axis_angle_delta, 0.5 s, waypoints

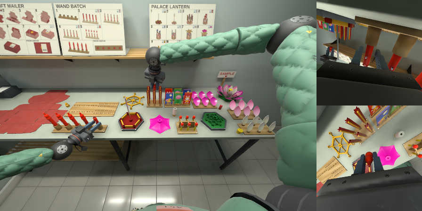R 729 -76 243, 24 -3 -97, -53 -84 -11, 22. L 629 318 73, 85 -52 -10, 53 85 0, 36. Base. Camera 144 -9 610, 74 -11 -67, -15 -99 0

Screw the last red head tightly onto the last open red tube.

right position: -2.5 15.0 2.9; rotation: -0.21 0.10 0.97 43.3; gripper: 0.0
left position: 0.0 0.0 0.0; rotation: -0.67 -0.61 -0.42 0.2
base: 0.0 0.0 0.0
